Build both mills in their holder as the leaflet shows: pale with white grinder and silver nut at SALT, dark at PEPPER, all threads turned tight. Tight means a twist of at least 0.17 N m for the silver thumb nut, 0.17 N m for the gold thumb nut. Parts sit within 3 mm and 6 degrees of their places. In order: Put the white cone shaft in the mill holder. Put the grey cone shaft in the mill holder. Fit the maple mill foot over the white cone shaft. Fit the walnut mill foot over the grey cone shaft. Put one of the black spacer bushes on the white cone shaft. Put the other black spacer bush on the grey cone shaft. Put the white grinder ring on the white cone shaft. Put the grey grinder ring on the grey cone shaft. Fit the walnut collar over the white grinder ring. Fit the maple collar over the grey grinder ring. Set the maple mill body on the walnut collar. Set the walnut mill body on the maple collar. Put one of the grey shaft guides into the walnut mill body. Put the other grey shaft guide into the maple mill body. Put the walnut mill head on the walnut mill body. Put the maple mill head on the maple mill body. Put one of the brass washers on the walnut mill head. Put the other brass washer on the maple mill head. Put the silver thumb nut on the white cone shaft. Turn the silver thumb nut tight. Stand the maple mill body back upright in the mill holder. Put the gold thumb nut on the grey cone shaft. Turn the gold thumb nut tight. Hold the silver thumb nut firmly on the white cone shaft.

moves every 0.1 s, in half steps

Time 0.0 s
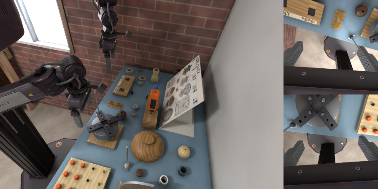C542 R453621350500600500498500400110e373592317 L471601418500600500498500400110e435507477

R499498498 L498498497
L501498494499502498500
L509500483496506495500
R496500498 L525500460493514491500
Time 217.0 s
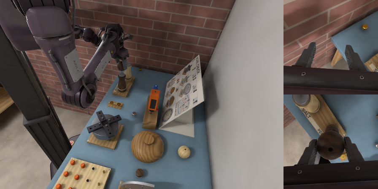C542 R482620441515598515572499431052e453591348 L456630512557567547564500423059e350548498

R499536496
R499538496
R500528497
R499520498
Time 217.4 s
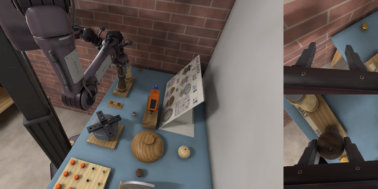C542 R482628441515598515572499431052e454591346 L457630512557567547564500423059e350548498

R499514498
R500510497
R499504496
hold
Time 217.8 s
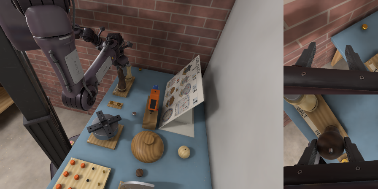C542 R482630441515598515572500431052e455591345 L456630512557567547564500423059e350548498

hold
hold
R499502498500500500519
hold
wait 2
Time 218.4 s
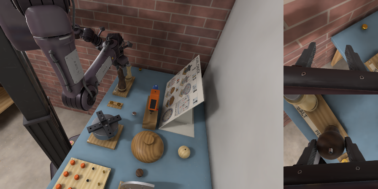C542 R482630441515598514572499431062e455591346 L456630512557567547564500423059e350548498

hold
hold
R493490491
R484480479
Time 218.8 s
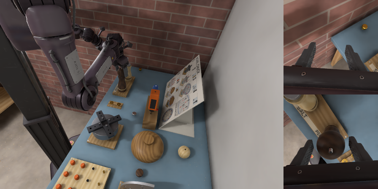C542 R481630440515598515572499431071e455591345 L457630512557567547564500423059e350548498

R474468467
R466454456502502499500
R482452443502508499500
R514456433502516499500e481494456
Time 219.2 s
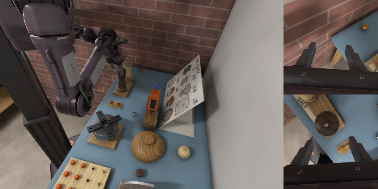C542 R476621431516598515570500429071e453590337 L456630512557567547564500423059e350548498

R542462427503524498500e480492458
R559466426502528496500
R566468426502530496500
R568470425502530496500
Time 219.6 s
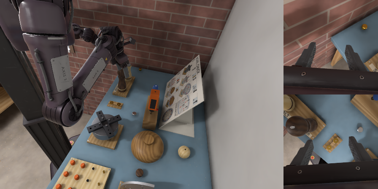C542 R488613415521597514555500416071e448589327 L457630512557567547564500423059e350548498

R568470425502530496500
R568468425502530493500
R568468425502530493500
R571468425501530494500
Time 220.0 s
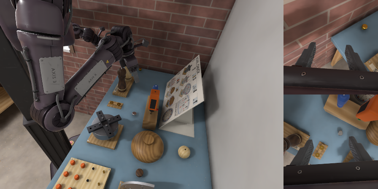C542 R503606399527596510534500406071e443587323 L456630512557567547564500423059e350548498

R571470425501532494500
R570470423501532494500
R570472423501530494500
R570474423499530493500
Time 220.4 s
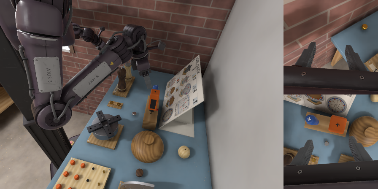C542 R519600382532595504511501401071e441588325 L457630512557567547564500423059e350548498

R570486420499532493500
R570506420501532494500
R566526426499530496500
R561548432498528494500
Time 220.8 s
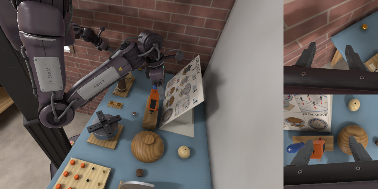C542 R534601366536593496488500401071e444589327 L457630512557567547564500423059e350548498

R555564437498524494500
R549572442499522496500
R544578449499520496500
R542582453499520496500
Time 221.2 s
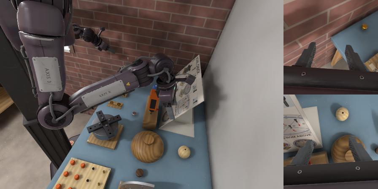C542 R545616353537592489471500404071e444588326 L457630511557567547564500423059e350547498

R539586455499518496500
R535590457499516496500
R533590461500516497500
R530590467500514497500
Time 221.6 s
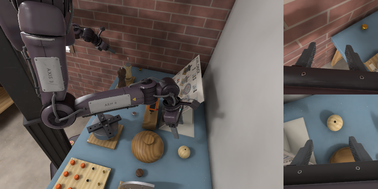C542 R554635343537591483458500409071e447589328 L457630511557567547564500423059e350547498

R523578474499510498500
R515558481499508498500
R509534488
R502514496
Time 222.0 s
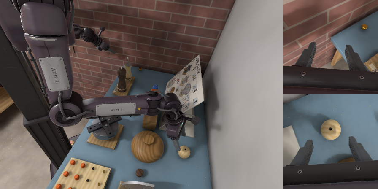C542 R558649339537591480452500412071e450589330 L457630511557567547564500423059e350547498

R499502498
hold
hold
R506516495
